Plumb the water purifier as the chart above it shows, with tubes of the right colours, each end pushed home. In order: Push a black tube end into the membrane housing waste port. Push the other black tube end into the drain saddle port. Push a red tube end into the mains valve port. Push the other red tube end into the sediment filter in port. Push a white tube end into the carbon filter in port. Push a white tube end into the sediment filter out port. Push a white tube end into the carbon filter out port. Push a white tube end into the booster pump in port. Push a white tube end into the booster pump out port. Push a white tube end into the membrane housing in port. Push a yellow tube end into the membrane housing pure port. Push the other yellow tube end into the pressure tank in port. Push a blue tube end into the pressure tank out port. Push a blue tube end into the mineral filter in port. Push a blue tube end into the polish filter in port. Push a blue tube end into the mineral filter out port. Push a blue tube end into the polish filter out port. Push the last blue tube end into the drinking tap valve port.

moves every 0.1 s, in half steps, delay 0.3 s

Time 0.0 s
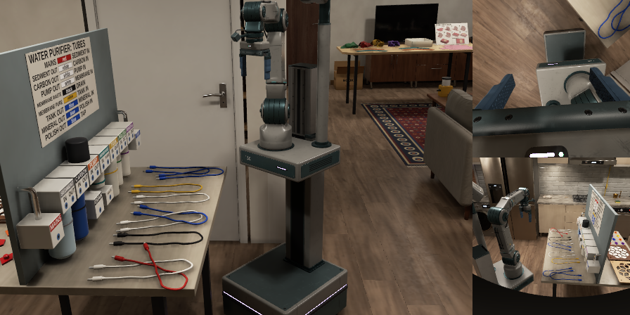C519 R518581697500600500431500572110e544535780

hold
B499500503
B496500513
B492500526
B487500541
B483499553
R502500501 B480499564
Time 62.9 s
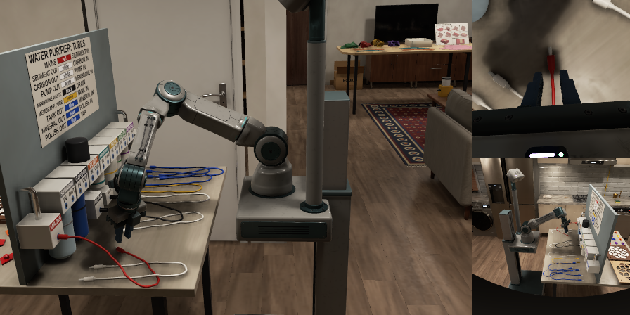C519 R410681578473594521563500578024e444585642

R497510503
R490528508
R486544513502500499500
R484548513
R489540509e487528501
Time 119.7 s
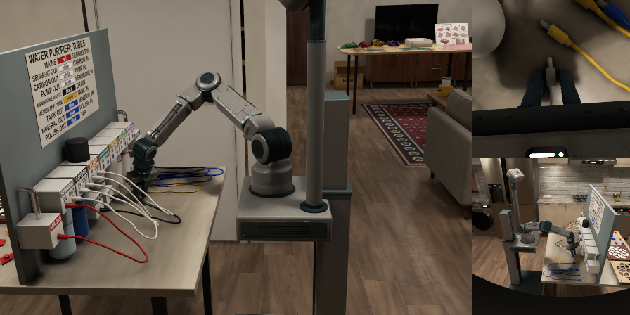C519 R402693682477594526574500567013e475589710

R504464494
R506438482500492500500
R506420467500478500500e531452491
R503416455500468500500e534456492
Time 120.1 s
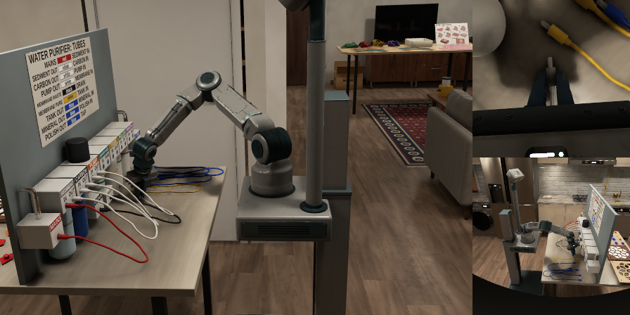C519 R402690682477594526574500567012e476587709

R499420452500464500500e529462492
R498428453500462500500e526466494
R498436453500462500500e522472495
R498438455500462500500e523478497
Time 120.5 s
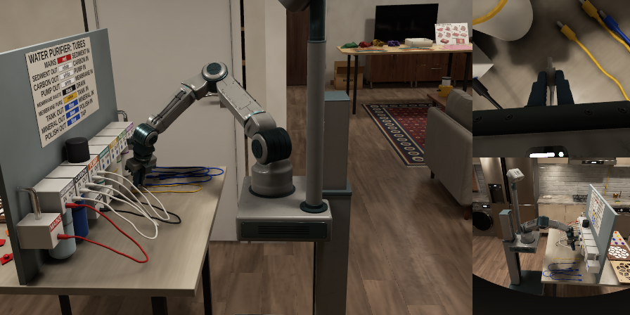C519 R403674674472594522560500580012e482578707

R498438455500462500500e521484498
R495436452500462500500
R493434448500462500500
R485438443500464500500
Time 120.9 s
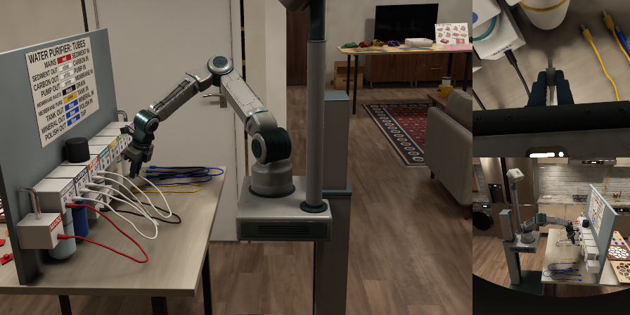C519 R402661665467593513537500593012e487573706

R474446439500470500500e478502490
R465466443497478499500
R462486455
R471500473
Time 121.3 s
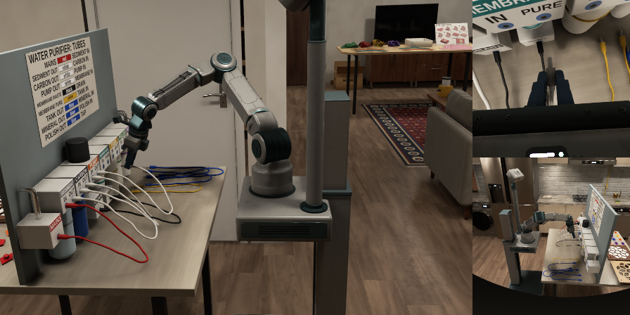C519 R399648654464593505513500599012e486571705

R486502487501500502500
R497500497
hold
hold
